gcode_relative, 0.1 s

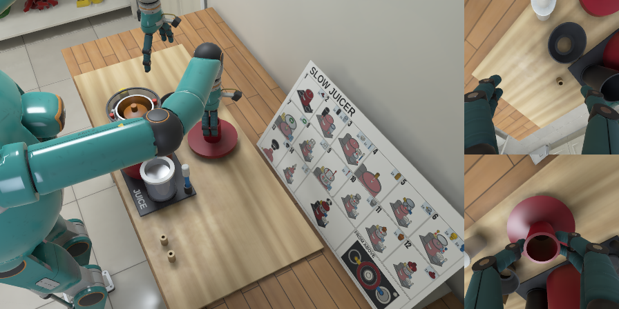R 552 -29 88, -1 -1 -100, -51 -86 1, 43, tips 0 -31 145, 12 29 146, -12 29 146. L 500 231 181, 0 1 -100, -71 -71 -1, 126, tips 0 73 145, 12 -72 147, -12 -72 146. Base. Camera 217 -823 1007, 28 56 -78, 89 -45 0

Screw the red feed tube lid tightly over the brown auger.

T1 G91 G1 X0.1 Y0.0 Z19.9 A0.0 B0.0 C0.0 S28.3
